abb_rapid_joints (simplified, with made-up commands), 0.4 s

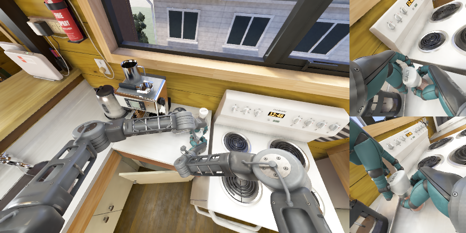R joints 85 -1 -137 91 -155 93 36, 567 -14 56, 85 31 -43, 35 -94 0, 35, tips 15 18 124, 21 65 125, 4 70 125, -12 73 121. L joints 65 27 -79 95 48 -60 35, 565 -11 111, 0 0 -100, -81 58 0, 26, tips -8 -16 124, 38 -71 125, 6 -44 70, -10 -42 62. Torso joints 460. Base. Camera 229 22 713, 55 17 -82, 30 -95 0
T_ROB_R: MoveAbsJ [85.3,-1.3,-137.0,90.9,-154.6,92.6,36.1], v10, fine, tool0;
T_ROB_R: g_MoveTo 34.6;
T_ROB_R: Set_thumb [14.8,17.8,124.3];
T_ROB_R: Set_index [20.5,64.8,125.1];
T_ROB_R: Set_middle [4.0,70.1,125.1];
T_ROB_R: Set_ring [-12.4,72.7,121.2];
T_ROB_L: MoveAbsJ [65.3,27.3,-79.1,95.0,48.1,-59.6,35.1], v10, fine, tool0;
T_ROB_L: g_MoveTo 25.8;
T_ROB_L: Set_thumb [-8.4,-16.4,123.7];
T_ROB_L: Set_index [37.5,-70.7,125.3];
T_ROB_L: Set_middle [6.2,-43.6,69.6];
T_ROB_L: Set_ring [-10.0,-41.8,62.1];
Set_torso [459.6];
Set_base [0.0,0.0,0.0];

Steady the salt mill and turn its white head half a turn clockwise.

T_ROB_R: MoveAbsJ [85.3,-1.3,-137.1,90.9,-154.7,92.6,36.1], v10, fine, tool0;
T_ROB_R: g_MoveTo 19.9;
T_ROB_R: Set_thumb [14.9,40.8,119.3];
T_ROB_R: Set_index [20.2,53.4,121.6];
T_ROB_R: Set_middle [4.6,62.7,122.6];
T_ROB_R: Set_ring [-12.2,70.3,120.8];
T_ROB_L: MoveAbsJ [65.3,27.3,-79.1,95.0,48.2,-59.6,35.0], v10, fine, tool0;
T_ROB_L: g_MoveTo 38.3;
T_ROB_L: Set_thumb [14.4,-9.5,124.1];
T_ROB_L: Set_index [15.0,-77.8,125.0];
T_ROB_L: Set_middle [6.2,-43.6,68.8];
T_ROB_L: Set_ring [-9.9,-41.8,61.8];
Set_base [-0.2,0.0,0.0];
